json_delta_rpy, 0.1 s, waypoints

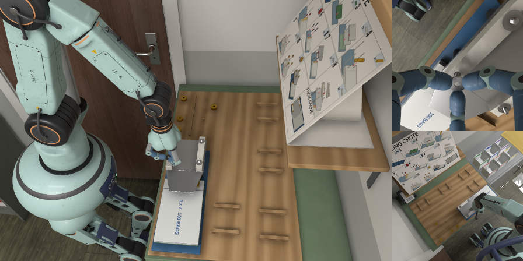R 285 1 112, 0 0 -100, 98 17 0, 14, tips 0 -15 132, 13 7 132, -13 7 132. Base. Camera 482 -574 932, -12 64 -76, 99 11 -6

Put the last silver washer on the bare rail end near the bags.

{"arm": {"position": {"x": 0.0, "y": 0.0, "z": -3.0}, "rotation": {"roll": -0.3, "pitch": -0.4, "yaw": 0.5}, "grip": 0.00, "thumb": {"thumb_x": 0.0, "thumb_y": 1.8, "thumb_z": -1.6}, "index": {"index_x": -3.6, "index_y": -2.2, "index_z": -2.2}, "middle": {"middle_x": 3.4, "middle_y": -2.2, "middle_z": -2.2}}, "base": {"forward": 0.7, "left": -0.1, "turn_left": 0.0}}
